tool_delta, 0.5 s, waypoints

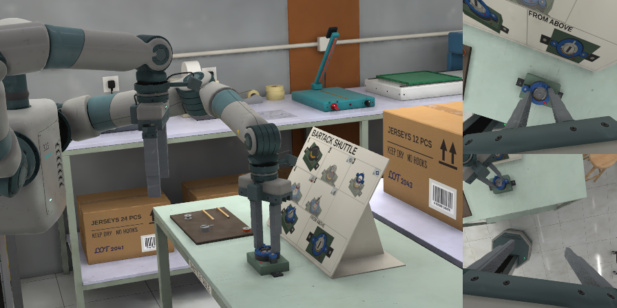R -167 406 1481, 0 100 0, -3 0 -100, 128. L 53 639 1710, 0 100 0, 72 0 -69, 42. Base. Camera 694, -1 23 97, 100 5 0

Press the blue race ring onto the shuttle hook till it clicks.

R500500499 L501498487500500500501 B500500500
